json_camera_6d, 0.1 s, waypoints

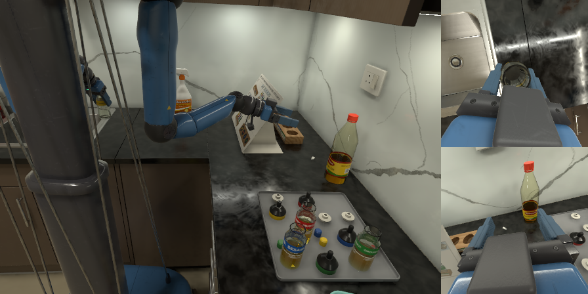R 269 -111 1026, 96 26 13, -1 48 -88, 94. L -550 -211 1261, 9 53 84, 96 17 -22, 53. Base. Camera 616, 5 -88 -48
{"right": {"position": [0.269, -0.111, 1.026], "rotation": [0.286, -0.837, -0.465, -0.011, 0.483, -0.876], "gripper": 0.094}, "left": {"position": [-0.550, -0.211, 1.261], "rotation": [0.258, -0.828, 0.498, 0.962, 0.169, -0.216], "gripper": 0.053}, "base": [0.000, 0.000, 0.000]}

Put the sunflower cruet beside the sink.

{"right": {"position": [0.269, -0.111, 1.026], "rotation": [0.286, -0.838, -0.465, -0.011, 0.483, -0.876], "gripper": 0.094}, "left": {"position": [-0.526, -0.154, 1.271], "rotation": [0.258, -0.828, 0.498, 0.962, 0.169, -0.216], "gripper": 0.048}, "base": [0.000, 0.000, 0.000]}
